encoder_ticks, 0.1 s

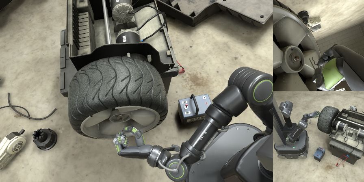R joints 140 -10 78 106 -137 -75 0, 418 247 448, 96 -18 23, 26 88 -39, 2, tips 18 36 98, 23 59 95, 7 50 66, -12 47 59, -26 45 54. Torso joints 32. Camera 172 295 1119, 42 -23 -88, -63 -77 -10
3639,1940,2934,3249,493,1195,2050,2,18,36,98,23,59,95,7,50,66,-12,47,59,-26,45,54,32

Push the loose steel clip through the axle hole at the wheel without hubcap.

3594,1933,2943,3229,467,1158,2026,0,19,41,95,23,56,94,7,50,66,-12,47,59,-26,45,54,33
